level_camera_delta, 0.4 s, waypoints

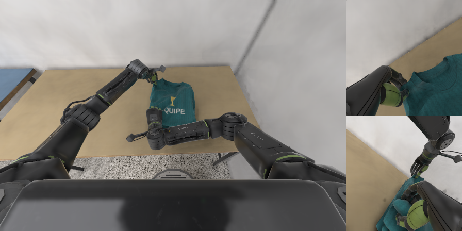R -117 549 332, -12 90 41, -16 -43 89, 38, tips 16 23 123, 21 74 125, 4 78 125, -12 75 122, -28 77 109. L -111 504 563, 14 99 7, 0 7 -100, 0, tips 17 -46 122, 22 -60 126, 4 -55 124, -12 -52 122, -28 -54 109. Base. Head 0 57. Camera 628, 0 84 54, 100 0 0

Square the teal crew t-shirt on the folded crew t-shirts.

R501502499504500500476t500514498i500489499m500491500r500492500l500491500 L500500500498500500500t501483492i498517494m501503499r500500500l500500500 B500500500 E500500
